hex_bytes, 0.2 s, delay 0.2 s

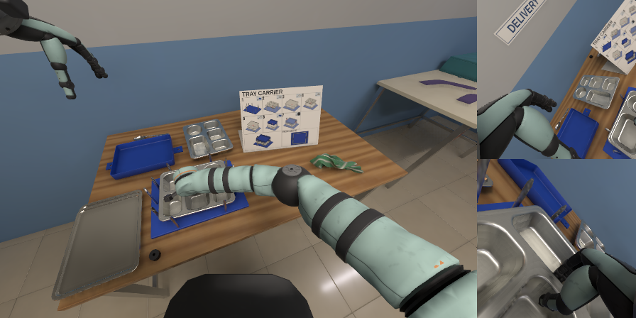R -180 565 348, 4 100 0, -32 1 95, 23, tips 13 18 105, 14 54 106, 4 54 105. L -311 139 336, 0 100 0, 0 0 -100, 81, tips 13 10 103, 18 -89 104, 3 -90 105. Base. Head 0 42. Camera 608, 0 74 67, 100 0 0

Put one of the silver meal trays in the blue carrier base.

80180380C7FA7FE7F8E287CE6BE8A57EB8D98667F786582F800800800800800800000800800800800800800800800800800800800800800
